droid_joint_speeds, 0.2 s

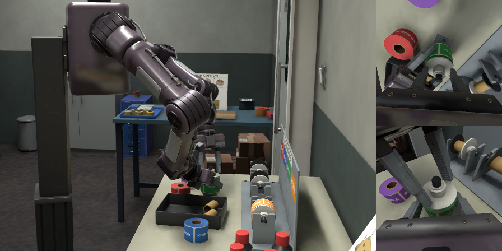R joints 43 39 -117 96 36 -23 -124, 416 -16 56, 66 55 -51, 64 -77 -1, 67. L joints 68 27 -101 94 -50 -11 59, 416 -15 104, 0 -37 -93, 100 -1 1, 48. Torso joints 919. Base. Camera -86 -1639 614, 25 95 -20, 97 -25 0

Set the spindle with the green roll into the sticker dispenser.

[0.00, 0.00, 0.00, 0.00, 0.00, 0.00, 0.00, 0.48, 0.06, 0.04, 0.05, 0.10, -0.09, 0.00, 0.07, 0.57, 0.000, 0.000, 0.000, 0.00]
